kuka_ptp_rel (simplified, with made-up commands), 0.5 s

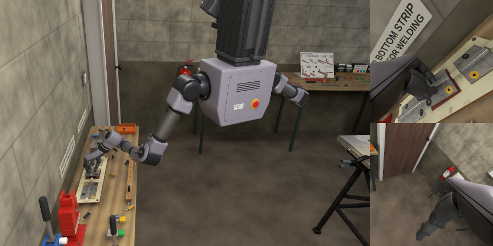R joints 2 62 133 47 -81 37, 454 -396 1216, 0 0 -100, 100 0 0, 96, tips 15 -12 123, 26 105 124, 5 106 125, -16 106 122, -40 102 103. L joints -2 27 77 -15 -69 72, 383 589 905, -14 13 -98, -37 -93 -7, 8, tips 15 -33 124, 21 -56 125, 5 -56 125, -12 -43 55, -28 -40 51. Torso joints 792. Base. Camera -965 788 1892, 77 -43 -46, -46 -88 5

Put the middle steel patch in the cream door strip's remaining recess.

R: PTP_REL {A1 0.01, A2 0.10, A3 -0.04, A4 0.05, A5 0.07, A6 0.00}
L: PTP_REL {A1 -0.23, A2 -0.58, A3 -0.08, A4 0.28, A5 1.68, A6 1.38}
L: GRIP(0.0)
